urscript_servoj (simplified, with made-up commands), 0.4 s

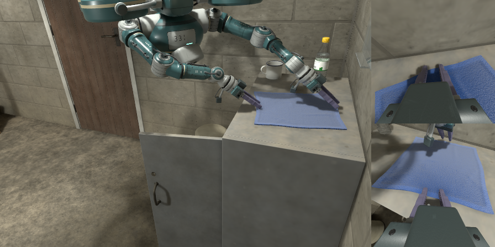R joints 63 -12 -100 64 39 -28 36, 351 247 917, 33 72 -61, 91 -42 0, 30. L joints 65 48 -83 49 34 -41 73, 521 499 931, 57 51 -64, 66 -75 0, 30. Torso joints 609. Camera 1237 -397 1435, -82 29 -49, 36 93 -7
right: servoj([1.0962, -0.2165, -1.7426, 1.1153, 0.6780, -0.4835, 0.6229])
right: rq_move(159)
left: servoj([1.1290, 0.8405, -1.4519, 0.8522, 0.5914, -0.7117, 1.2780])
left: rq_move(160)
set_torso([0.609])

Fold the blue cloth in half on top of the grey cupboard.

right: servoj([1.0746, -0.2167, -1.7358, 1.1130, 0.6398, -0.4873, 0.6399])
right: rq_move(191)
left: servoj([1.1228, 0.8415, -1.4514, 0.8554, 0.5855, -0.7093, 1.2857])
left: rq_move(255)
